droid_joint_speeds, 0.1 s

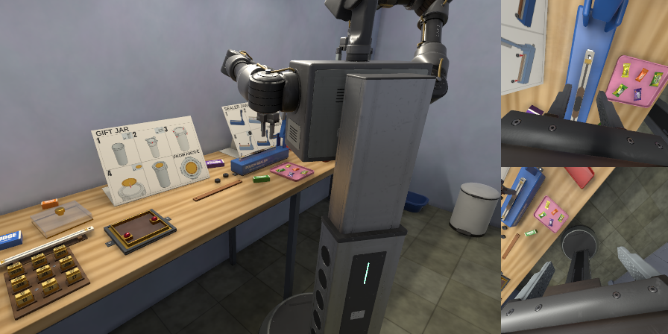R joints 143 26 -90 120 -84 53 -173, 353 -157 477, 0 0 -100, 0 -100 0, 110. L joints 100 10 -112 77 -72 14 101, 592 123 150, 0 0 -100, -83 -56 0, 44. Torso joints 774. Base. Camera -757 459 563, 91 -17 -39, -18 -98 1

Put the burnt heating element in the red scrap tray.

[0.00, 0.01, 0.00, 0.01, 0.00, 0.00, 0.00, 0.00, -0.01, -0.05, -0.01, -0.07, 0.00, 0.01, -0.02, 0.60, 0.000, 0.000, 0.000, 0.00]
